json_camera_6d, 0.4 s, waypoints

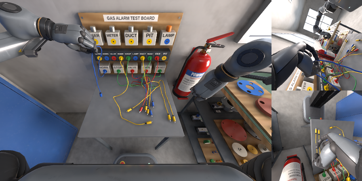R 307 -2 431, 29 -1 96, -63 75 20, 6, tips 17 30 108, 25 63 109, 6 44 75, -13 40 67. L -174 -165 386, 49 19 85, -87 6 48, 0, tips 18 -38 108, 24 -53 109, 6 -45 64, -14 -42 56. Base. Head 0 50. Camera 1282, 0 -65 -76
{"right": {"position": [0.307, -0.002, 0.431], "rotation": [0.720, 0.661, -0.211, -0.629, 0.750, 0.204], "gripper": 0.006, "thumb": [0.017, 0.030, 0.108], "index": [0.025, 0.063, 0.109], "middle": [0.006, 0.044, 0.075], "ring": [-0.013, 0.040, 0.067]}, "left": {"position": [-0.174, -0.165, 0.386], "rotation": [-0.037, 0.981, -0.193, -0.873, 0.062, 0.485], "gripper": 0.000, "thumb": [0.018, -0.038, 0.108], "index": [0.024, -0.053, 0.109], "middle": [0.006, -0.045, 0.064], "ring": [-0.014, -0.042, 0.056]}, "base": [0.000, 0.000, 0.000], "head": [-0.001, 0.869]}

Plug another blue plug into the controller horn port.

{"right": {"position": [0.307, -0.002, 0.431], "rotation": [0.720, 0.661, -0.211, -0.629, 0.750, 0.204], "gripper": 0.006, "thumb": [0.017, 0.030, 0.108], "index": [0.025, 0.063, 0.109], "middle": [0.006, 0.044, 0.074], "ring": [-0.013, 0.040, 0.067]}, "left": {"position": [-0.174, -0.165, 0.386], "rotation": [-0.038, 0.981, -0.193, -0.873, 0.062, 0.484], "gripper": 0.000, "thumb": [0.020, -0.050, 0.101], "index": [0.023, -0.041, 0.102], "middle": [0.006, -0.045, 0.064], "ring": [-0.013, -0.043, 0.056]}, "base": [0.000, 0.000, 0.000], "head": [-0.002, 0.869]}
